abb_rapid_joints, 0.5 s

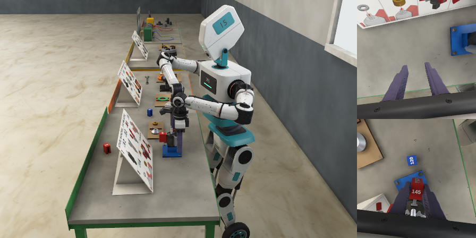R joints 110 -2 -108 90 -70 72 47, 381 80 110, 1 1 -100, -64 77 0, 31. L joints 95 60 -86 101 94 -97 21, 460 320 148, 0 0 -100, -34 -94 0, 43. Torso joints 378. Base. Camera 1010 1657 989, -34 -84 -43, -93 38 0
T_ROB_R: MoveAbsJ [110.1,-2.4,-107.7,90.4,-69.5,71.8,46.6], vmax, fine, tool0;
T_ROB_R: g_MoveTo 31.4;
T_ROB_L: MoveAbsJ [94.7,60.2,-86.3,100.6,93.8,-97.0,20.7], vmax, fine, tool0;
T_ROB_L: g_MoveTo 42.7;
Set_torso [377.5];
Set_base [0.0,0.0,0.0];

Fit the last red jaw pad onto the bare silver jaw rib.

T_ROB_R: MoveAbsJ [111.1,-2.3,-106.4,89.5,-67.9,73.8,45.7], vmax, fine, tool0;
T_ROB_R: g_MoveTo 42.7;
T_ROB_L: MoveAbsJ [94.5,58.6,-86.0,101.4,93.9,-97.0,23.0], vmax, fine, tool0;
